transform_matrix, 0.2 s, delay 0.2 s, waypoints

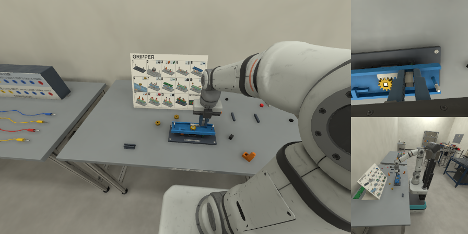R 394 59 78, 0 0 -100, 0 -100 0, 13. Base. Camera 3 157 524, 68 6 -73, 8 -100 0
matrix: 1.000 0.003 0.001 0.394 0.003 -1.000 -0.001 0.059 0.001 0.001 -1.000 0.078; gripper: 0.013
base: 0.000 0.000 0.000

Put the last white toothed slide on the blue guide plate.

matrix: 1.000 0.001 0.003 0.394 0.001 -1.000 -0.002 0.059 0.003 0.002 -1.000 0.091; gripper: 0.020
